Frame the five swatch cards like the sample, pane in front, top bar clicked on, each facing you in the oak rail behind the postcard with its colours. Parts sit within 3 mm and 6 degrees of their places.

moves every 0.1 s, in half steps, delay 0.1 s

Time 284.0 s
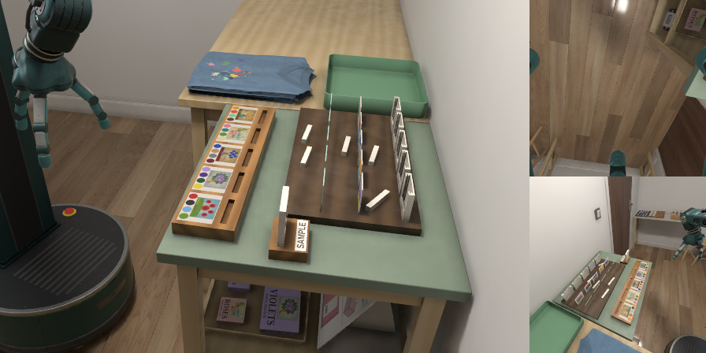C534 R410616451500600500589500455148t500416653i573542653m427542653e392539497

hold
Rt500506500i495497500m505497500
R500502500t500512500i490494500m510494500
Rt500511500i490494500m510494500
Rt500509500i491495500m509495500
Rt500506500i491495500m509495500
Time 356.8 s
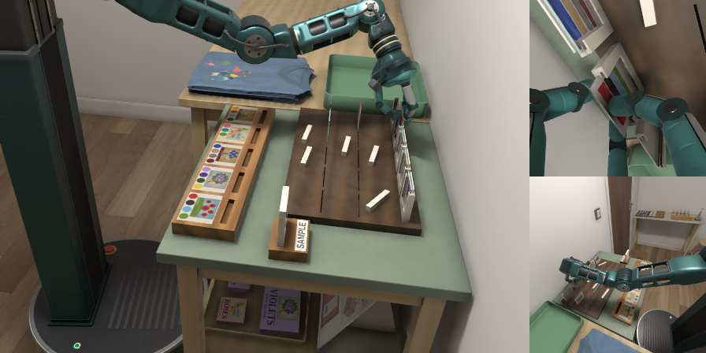C534 R583639520527596494466515593026t500469652i502501647m474515653e497601535

Rt500494500i508504504m494503500
Rt500496501i507504503m496502500
Rt500498501i507504502
Rt500501501
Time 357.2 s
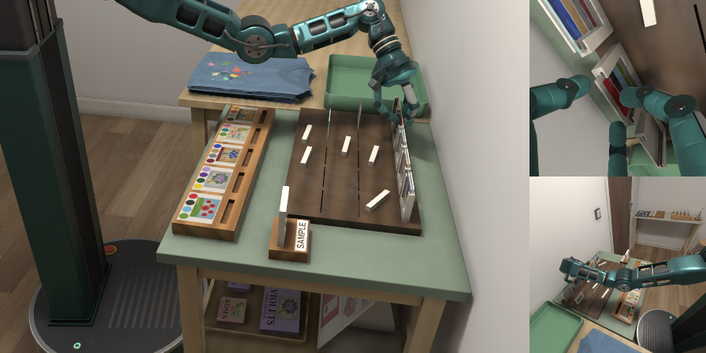C534 R583639520527596494466515593042t500462652i512507652m469518653e497601535

hold
hold
R497476500
R490456502
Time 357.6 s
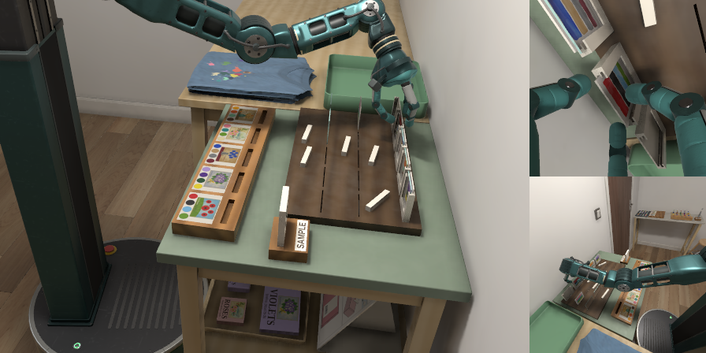C534 R583639520527596494466515593044t500463653i515509652m468518653e498600535

R458464507
R420492514501500498500
R399508518
R392512520502502501500
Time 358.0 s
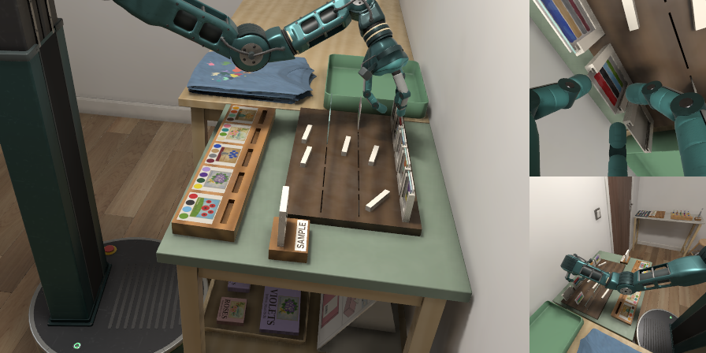C534 R572633522528596495466515593044t500463653i515509652m468518653e490613537

R392514520
R397516518502502501500
R408514517
R424512513
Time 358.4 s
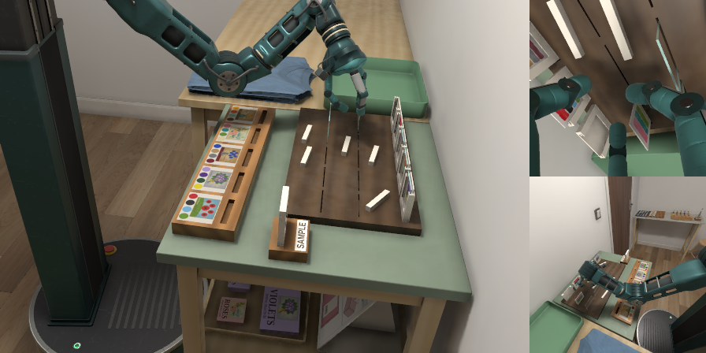C534 R551636526529596495467515593044t500463653i516509652m468518653e477627538

R454508508
R479504503
R494502501
hold
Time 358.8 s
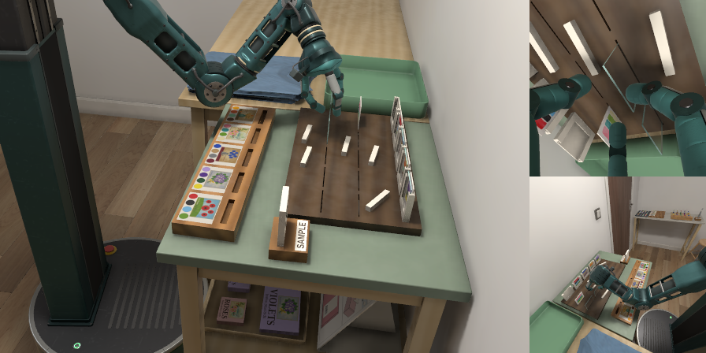C534 R542637527528596495467515593044t500463653i516509652m468518653e473630539

hold
hold
R500516500
R502534501
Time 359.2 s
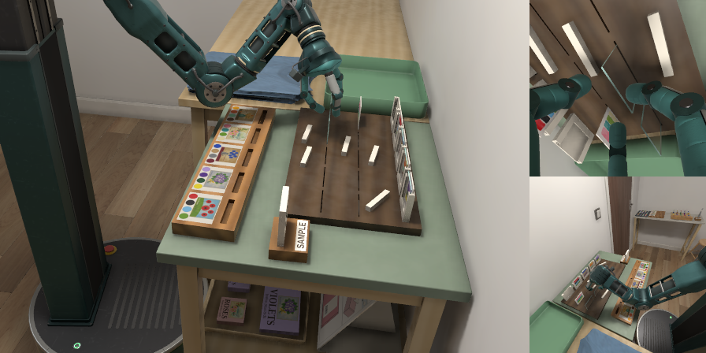C534 R542638527528596495467514593044t500463653i516509652m468518653e473631539

R500542500
R500536500
R500520500
R500506500
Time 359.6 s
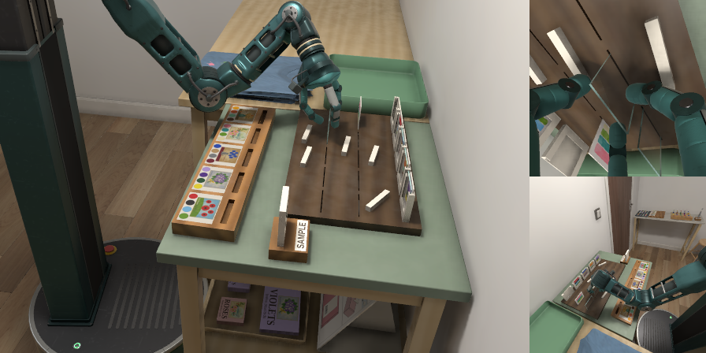C534 R542645527528596495467514593044t500463653i516509652m468518653e469633538

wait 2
Rt500509500i491495496m506497500
hold
Ri492495496m506497500
Ri493496496m504497500
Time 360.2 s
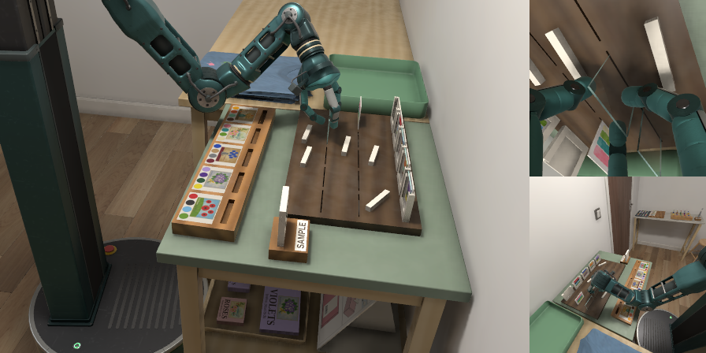C534 R542645527528596495467514593030t500471653i508505649m473516653e469633538

Ri493496497
Ri494496497
Ri494497497
Rt500501500i494496497
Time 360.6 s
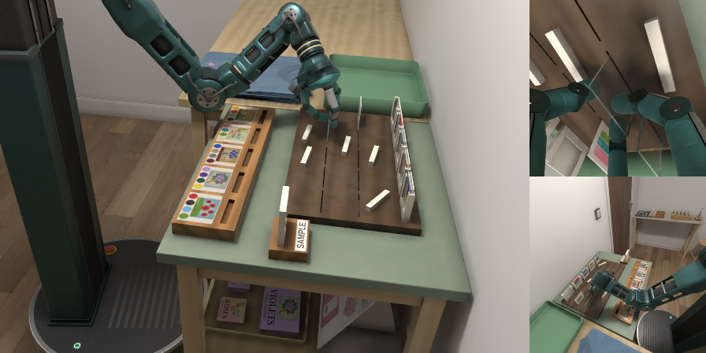C534 R542645527528596495467514593022t500472653i502501646m476514653e469633538

Ri493496496
Rt500502499i493496495m502499499
Ri492495494
Rt500503498m503498499
R500496500t500504498i492495494
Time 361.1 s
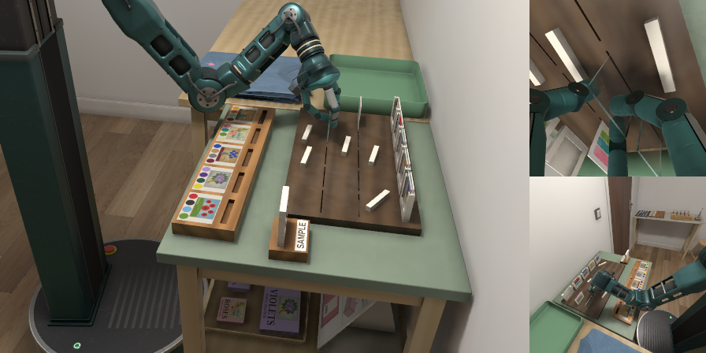C534 R542645527528596495467514593021t500472652i500500646m476514652e469633538

R500476500
R503454500
R518440497503502500500
R538436492
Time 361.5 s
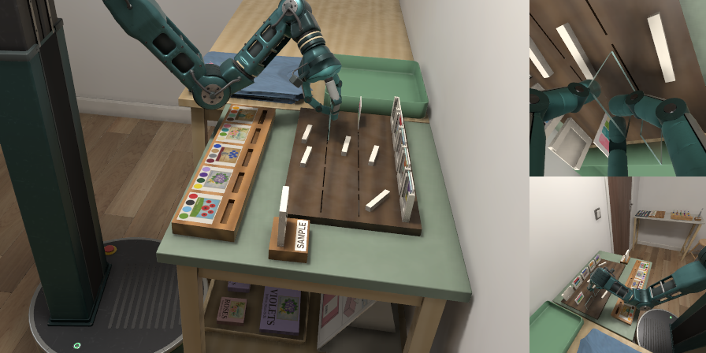C534 R544637527528596496468514594020t500473652i500500646m476514653e474630539

R561440489506500499500
R578446487508500499500
R585448485508500499500
R585448485508500499500
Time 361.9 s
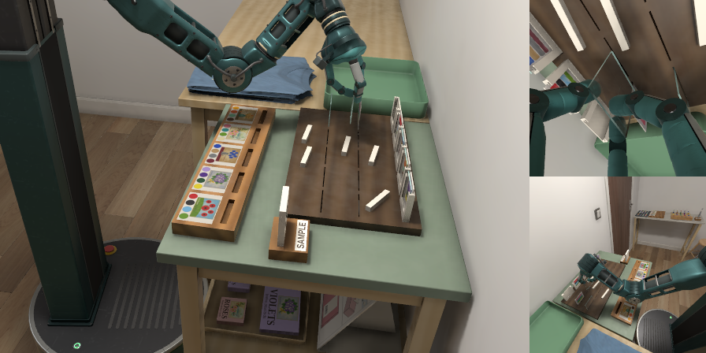C534 R559625525528596500468509594020t500473652i500500646m476514653e488616537

R585450485510500498500
R580454486508500496500
R566462487505500497500
R548472493504500498500
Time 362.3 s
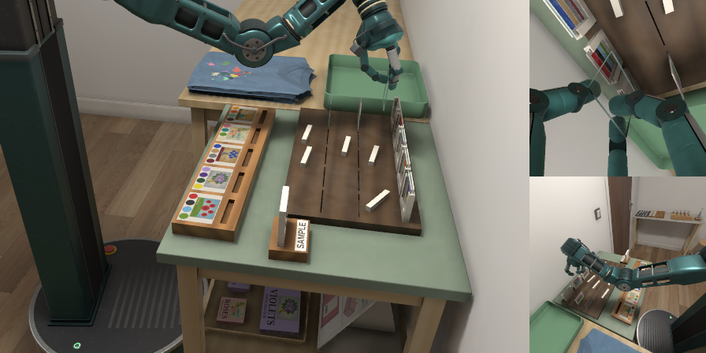C534 R575616522528596506468504595020t500473652i500500646m476514653e499598533

R525484498
R508494499501500498500
hold
hold
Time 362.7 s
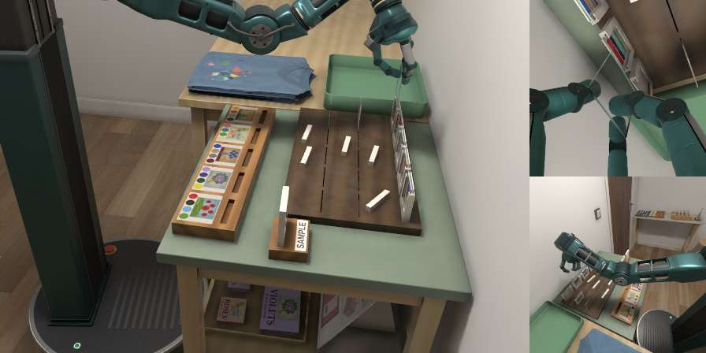C534 R578614521529596507468503595020t500473652i500500646m476514653e500594532

R500506500
R500518500e500520500
R499532502e500536500
R500538500e500542500
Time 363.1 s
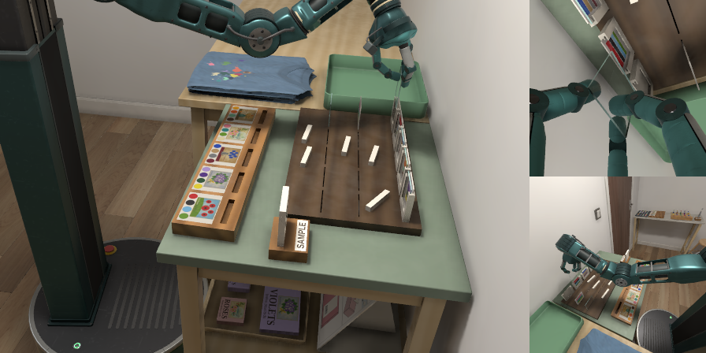C534 R578618521529595507468503595020t500473652i500500646m476514653e500598532

R500530500e500532500
R500518500
hold
hold
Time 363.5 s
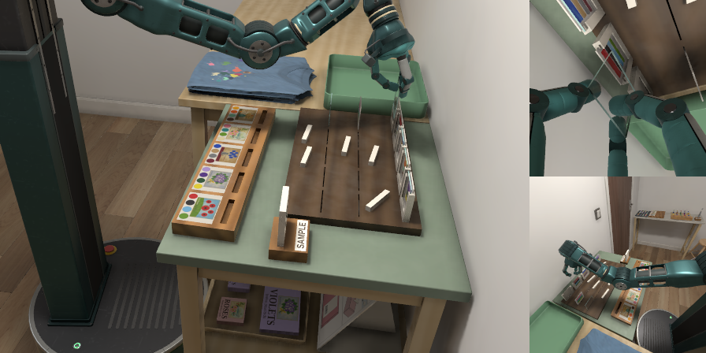C534 R578622522529595507468503595020t500473652i500500646m476514653e500602533

hold
R500500500
hold
R497504497501498498500
R495512496501494498500
R508514494503496500500
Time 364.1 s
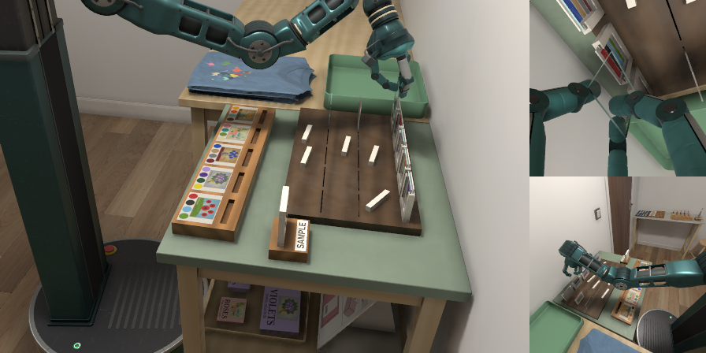C534 R578622521529595508467503594020t500473652i500500646m476514653e499604532

R524510494504498498500
R525510492
R519510493
R511508493
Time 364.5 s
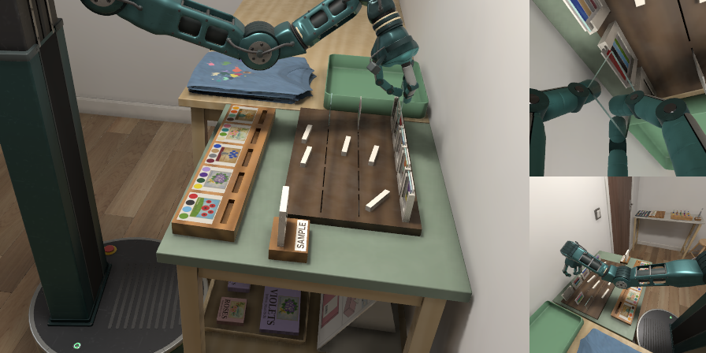C534 R582625520530595510465501594020t500473652i500500646m476514653e501602530

hold
R498500499
hold
hold
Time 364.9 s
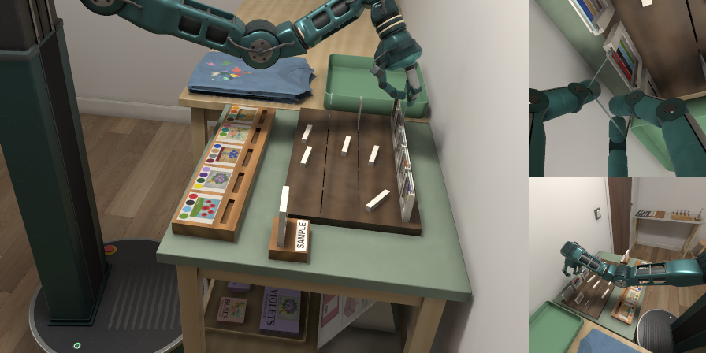C534 R583626519530595510465501594020t500473652i500500646m476514653e501602530

R496500502
R492500501
R493502496
R496502492
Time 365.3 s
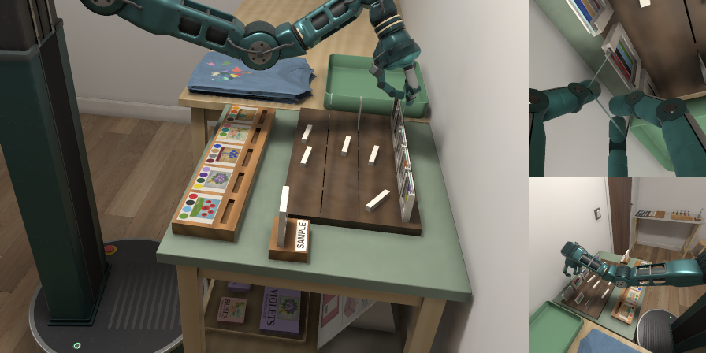C534 R582626519530595510465501594020t500473652i500500646m476514653e500603530

R501500493499500502500
R502502494496500502500
R503504503490500502500
R502506507487500503500
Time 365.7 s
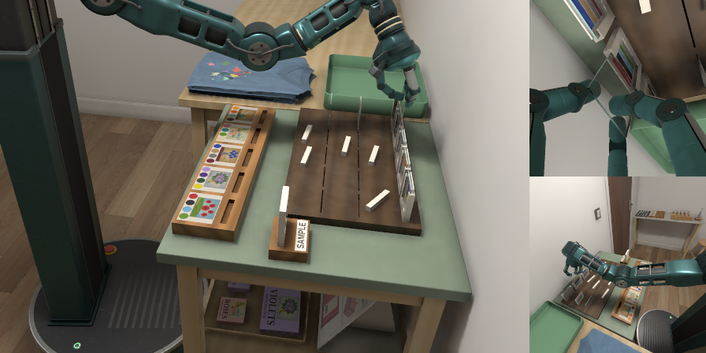C534 R582626518529595508465503594020t500473652i500500646m476514653e500602530

R502508510489500501500
R502510507492500501500
R500508503494500501500
R500502500
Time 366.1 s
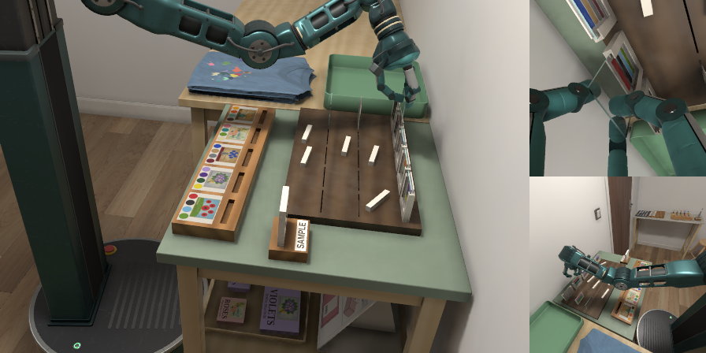C534 R582628519528596501465509593020t500473652i500500646m476514653e500603533

hold
hold
R500516503497500500500
R501532506493502499500
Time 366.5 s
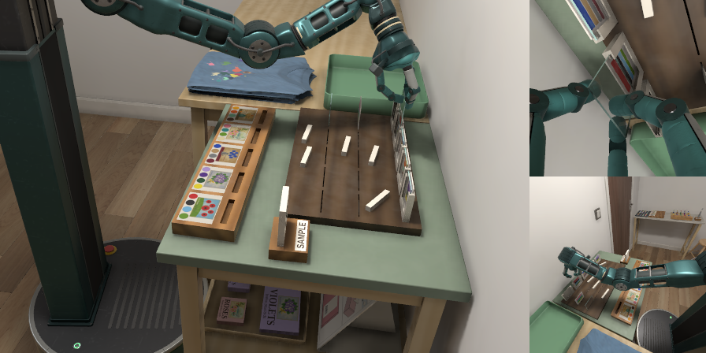C534 R582628519528596500465510593020t500473652i500500646m476514653e500603534

R501544506
R500540503
R500526500
hold
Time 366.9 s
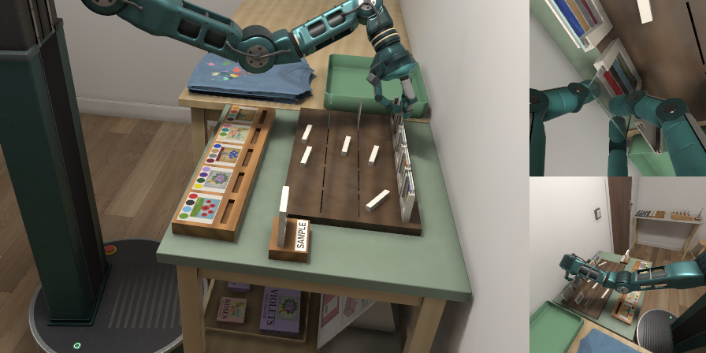C534 R582637520528596497466513593020t500473652i500500646m476514653e498607535

R498504499t500500501
Rm502499499
Rt500491501i508505505m494503500
Rt500493499i507504503m495503500
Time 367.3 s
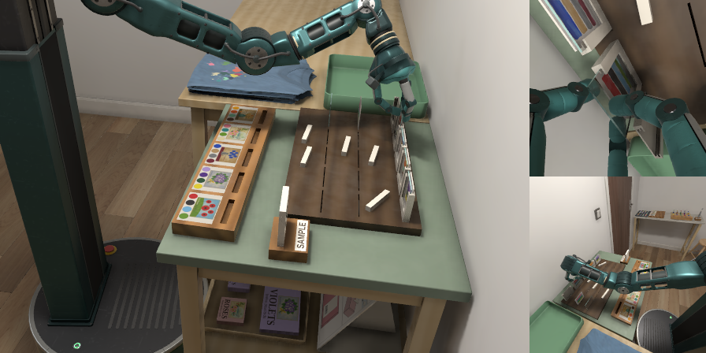C534 R582637520529596497466513593021t500472653i500500646m476514652e498607535

Rt500495498m495503500
Rt500496499i506504502m494504500
Rt500498500i507504503m496502500
Ri508504503m498501500
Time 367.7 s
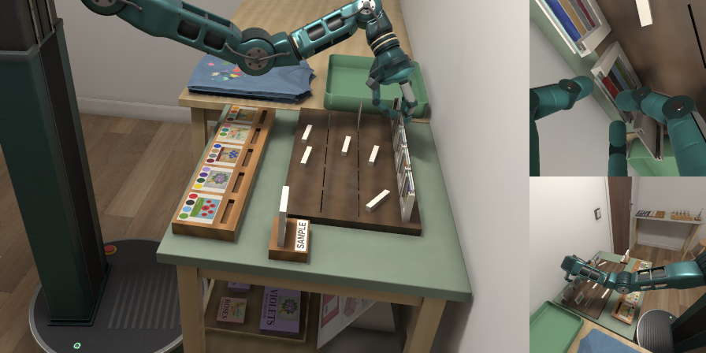C534 R582637520528596497466513593038t500464651i508505649m469518652e498607535

Rt500500501i506504503
hold
Ri502501501
hold
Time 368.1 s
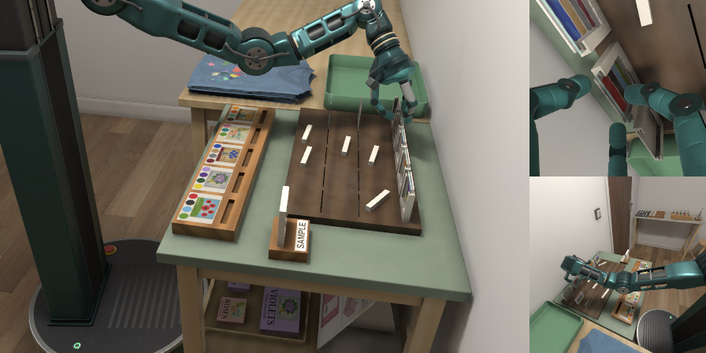C534 R582637520528596497466513593044t500463652i515509653m468518652e498607535

hold
R495484509
R486470523
R469480547
R452504570499502502500
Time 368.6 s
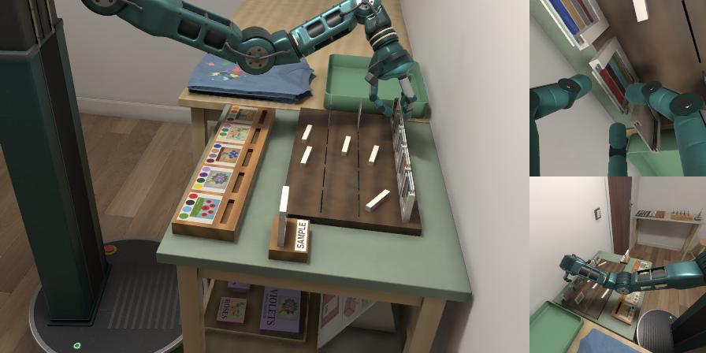C534 R580633523529596497466513593044t500463653i515509653m468518652e497609537

R444514583
R445514585
R451514571499502502500
R461510556
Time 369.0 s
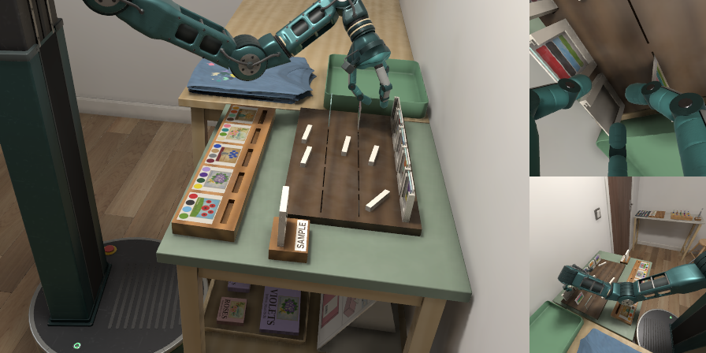C534 R569636540528596496467514593044t500464653i515509653m468518652e491617547

R476506535
R490502515
R499502504
hold
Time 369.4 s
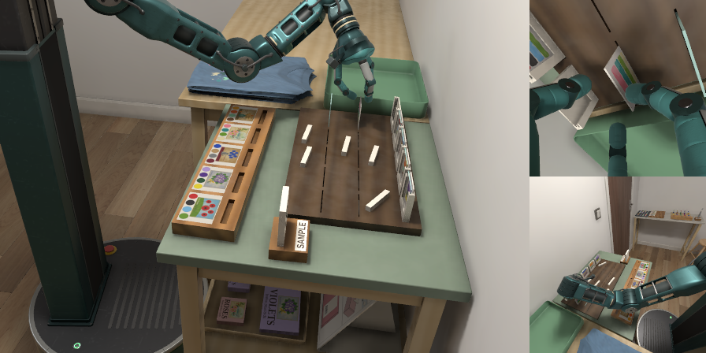C534 R565637546528596495468514594044t500464653i515509653m468518652e489619550

R500500500
hold
R498502499
R500518500
R501534498
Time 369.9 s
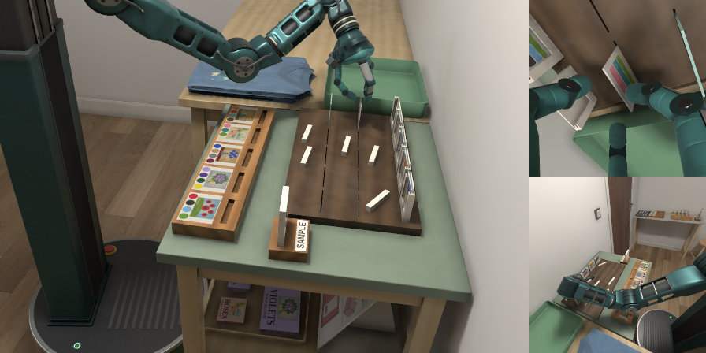C534 R565638546528596495468514594044t500464653i515509653m468518652e488619550

R500540500
R500534500
R500520500
hold
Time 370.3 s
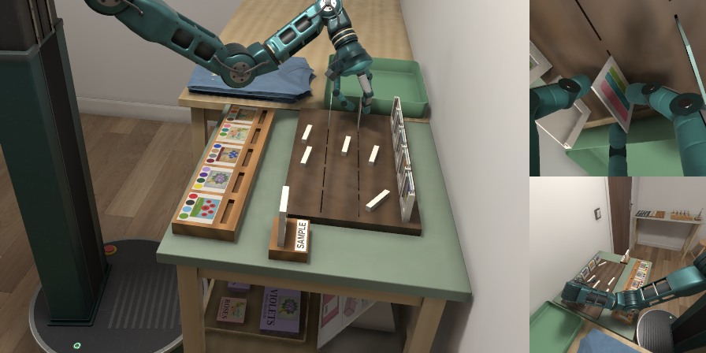C534 R565645546528596495468514594044t500464653i515509653m468518652e486622549

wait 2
Rt500509500i491495496m505497501
hold
Ri491495495m506497500
Ri492496496m505497500
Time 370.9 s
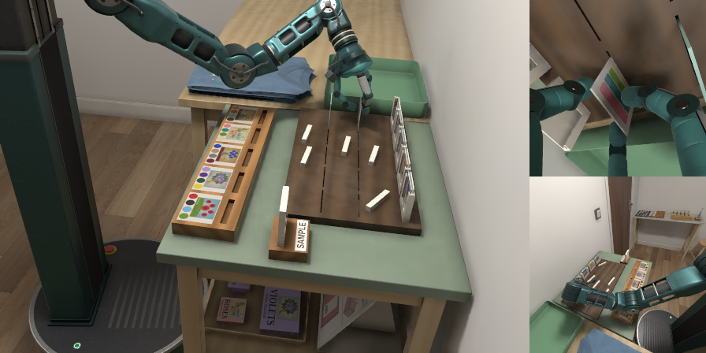C534 R565645546528596495468514594031t500471653i508505649m472516653e486622549

Ri493496496m504498499
Ri494496497
Ri495497498
Ri494496497
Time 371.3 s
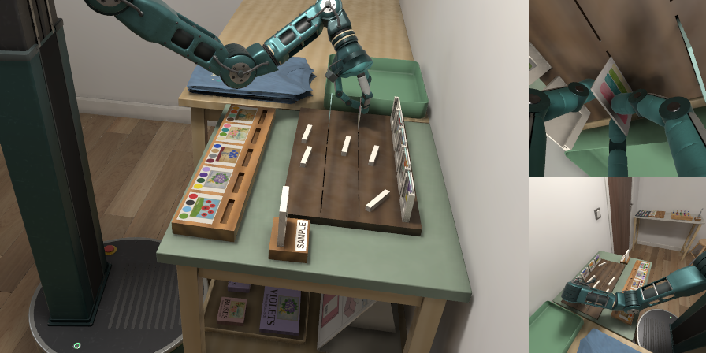C534 R565645546528596495468514594022t500472653i502501646m476514652e486622549

Ri493496495
Rt500502499i492495494m501499500
Rt500503499
Rt500504499i492495494m502499501
R500496500m503498500
R500480500
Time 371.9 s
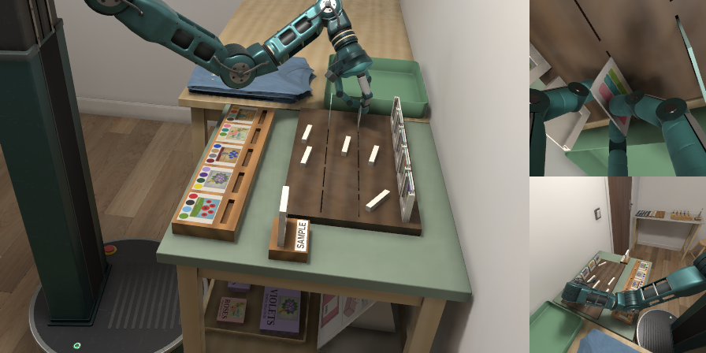C534 R565645546528596495467514594020t500473652i500500646m476514653e486622549

R503458500
R513442497501500498500
R526436493506500499500
R550440490510500498500t500499500i496498497m500500498
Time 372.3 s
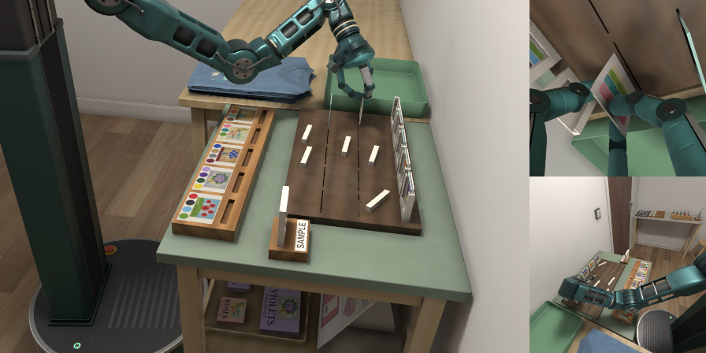C534 R566636546528596496468513594020t500473652i500500646m476514653e491616549

R568446487513500497500i495497495m499501498
R566456487513500497500i494496495
R553464489510500498500t500501499i492496493
R531480494507500498500t500503499m501499500
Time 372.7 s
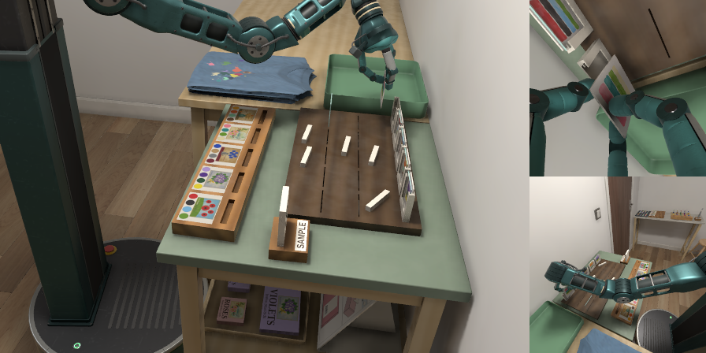C534 R579625544529595504468506594022t500472653i500500645m475514652e500600546

R514490499t500504499m502499501
hold
hold
R500500500
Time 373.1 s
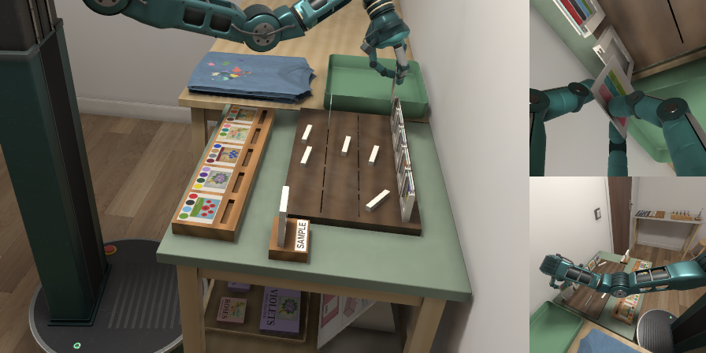C534 R582623543530595506468504595021t500473652i500500645m475514653e501597545

hold
R501500498
R512506495500496500500
R523512491500494503500
R526514491
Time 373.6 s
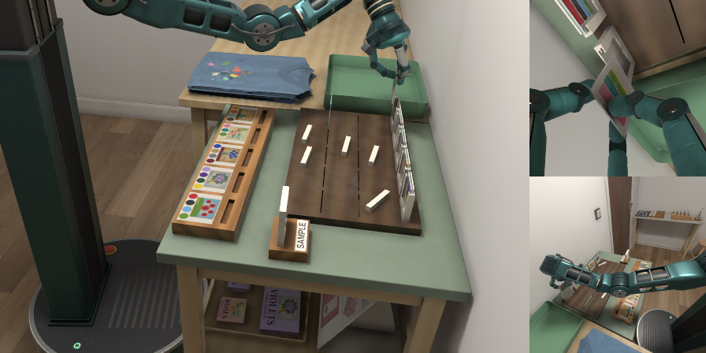C534 R584624543530595507466504594021t500473652i500500645m475514653e502595544

R520510491500498500500
R510506491
R502502491
R498502493497500500500
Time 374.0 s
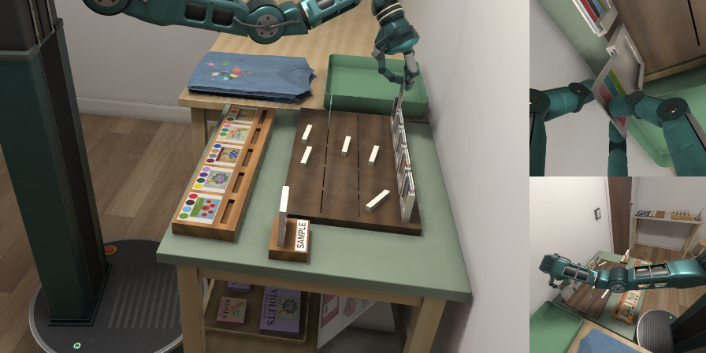C534 R587626541529596507465504593021t500473652i500500645m475514653e503592543

R497502497494500501500
R499504504492500501500
R501506508487500503500
R501508508487500503500
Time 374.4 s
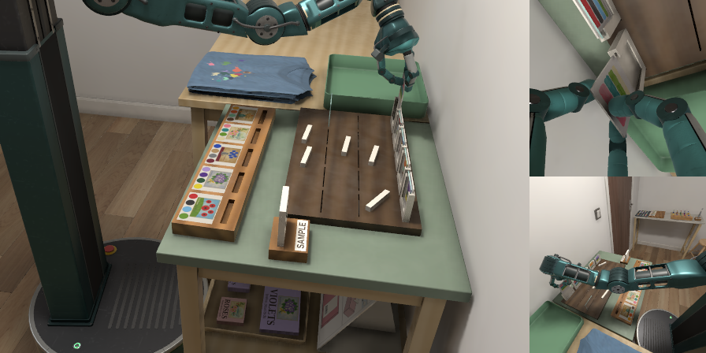C534 R587627540528596503465508593021t500473652i500500645m475514653e502591545

R499510507492500501500
R500506503494500501500
hold
hold
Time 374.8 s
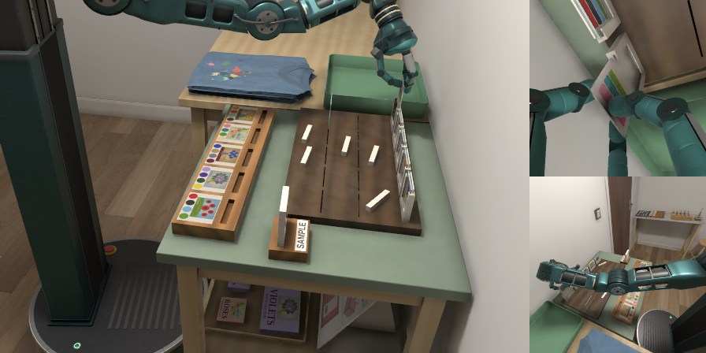C534 R587629541527596497464513593021t500473652i500500645m475514653e502590547

hold
R500520503497500500500
R500540503494500501500
R500550503
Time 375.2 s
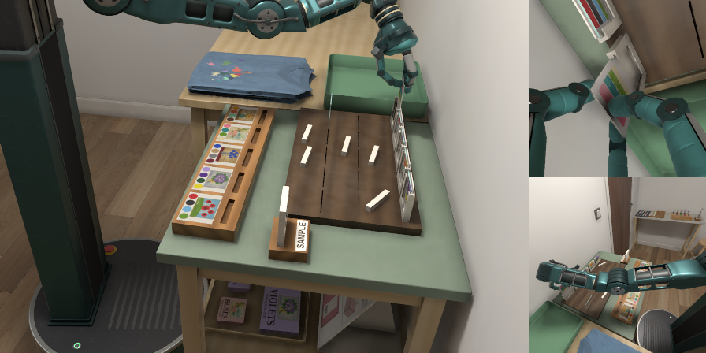C534 R587631542527596496464514592021t500473652i500500645m475514653e502591547

R502546501
R500530500
hold
hold
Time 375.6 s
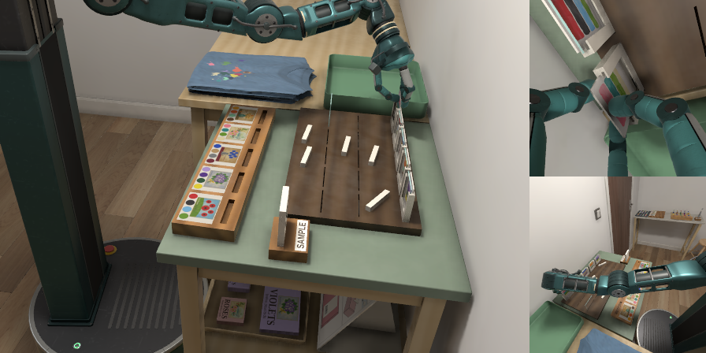C534 R587639542527596495464515592021t500473652i500500644m475514653e501593547

hold
Rt500491500i507504505m494503500
R500500500t500493499i508505505m495503499
Rt500494499i509505506
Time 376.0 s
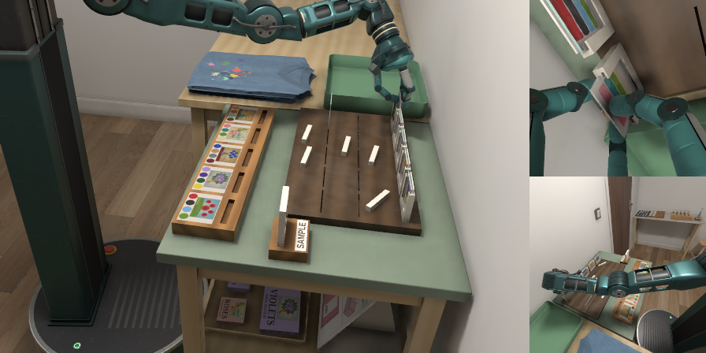C534 R587639542527596495464515592030t500467652i504502648m472516653e501593547

Rt500494500i508504504m495503500
Rt500496501i507504503m497502501
Rt500498501i506504502m498501500
Ri505503501
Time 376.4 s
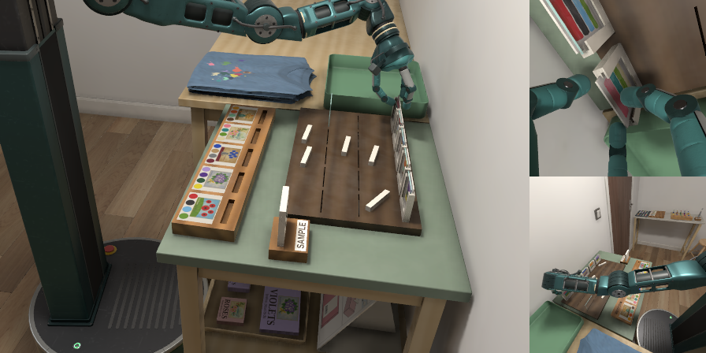C534 R587639542527596495464515592043t500462652i512507652m468518653e501593547

hold
hold
R497476500
R493456502
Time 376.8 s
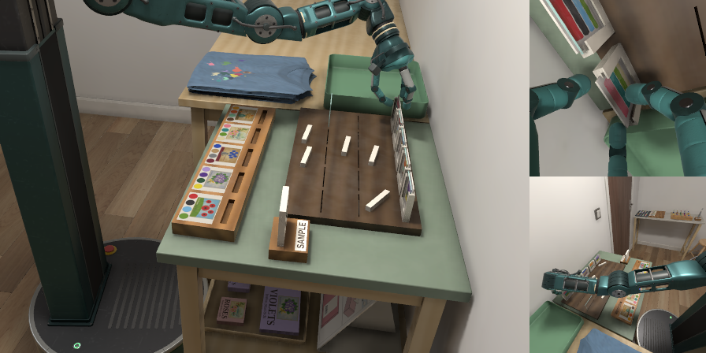C534 R587637542527596495464515592045t500463652i515509652m468518652e501593547

R472466505500502500500
R447490511
R430504512500502500500
R418508515
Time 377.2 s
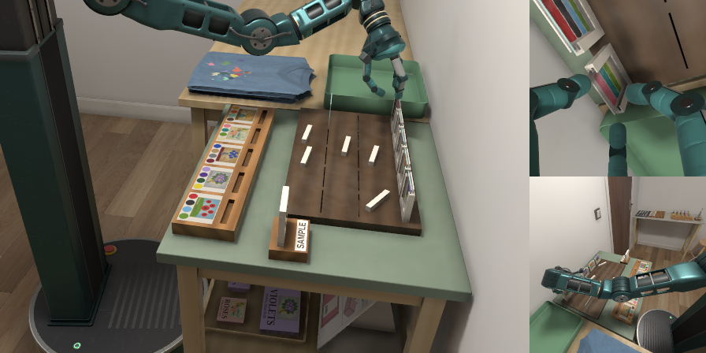C534 R578633544527596494466515593045t500463652i515509652m468518652e497605549

R402514517503502500500
R394516518
R397514518500502500500
R408514517
